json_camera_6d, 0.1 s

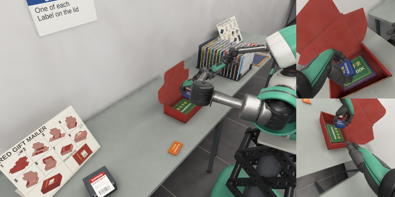R 488 -132 1462, 12 80 58, -99 12 4, 30, tips 55 104 74, 27 143 97, 5 154 102, -18 145 98, -40 123 85. L 278 -38 1378, 7 79 61, 76 35 -55, 55, tips 15 -9 124, 21 -79 125, 4 -79 125, -12 -80 122, -28 -75 109. Base. Camera 930, -6 -81 -59
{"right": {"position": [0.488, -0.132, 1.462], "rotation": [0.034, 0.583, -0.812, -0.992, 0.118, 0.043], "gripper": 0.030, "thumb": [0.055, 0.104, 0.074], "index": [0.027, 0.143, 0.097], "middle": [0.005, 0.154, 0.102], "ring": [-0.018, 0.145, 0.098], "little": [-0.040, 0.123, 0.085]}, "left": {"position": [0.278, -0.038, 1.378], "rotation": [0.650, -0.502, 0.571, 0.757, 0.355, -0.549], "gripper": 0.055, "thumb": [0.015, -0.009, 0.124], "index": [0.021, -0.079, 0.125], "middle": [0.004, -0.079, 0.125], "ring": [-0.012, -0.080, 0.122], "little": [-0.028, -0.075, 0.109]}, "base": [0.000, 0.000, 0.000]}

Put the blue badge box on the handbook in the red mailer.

{"right": {"position": [0.488, -0.132, 1.462], "rotation": [0.034, 0.582, -0.812, -0.992, 0.118, 0.042], "gripper": 0.029, "thumb": [0.055, 0.104, 0.074], "index": [0.027, 0.143, 0.097], "middle": [0.005, 0.153, 0.102], "ring": [-0.018, 0.145, 0.098], "little": [-0.040, 0.122, 0.085]}, "left": {"position": [0.287, -0.039, 1.420], "rotation": [0.649, -0.505, 0.569, 0.757, 0.360, -0.545], "gripper": 0.040, "thumb": [0.016, -0.025, 0.123], "index": [0.021, -0.071, 0.125], "middle": [0.004, -0.074, 0.124], "ring": [-0.013, -0.079, 0.121], "little": [-0.028, -0.075, 0.109]}, "base": [0.000, 0.000, 0.000]}
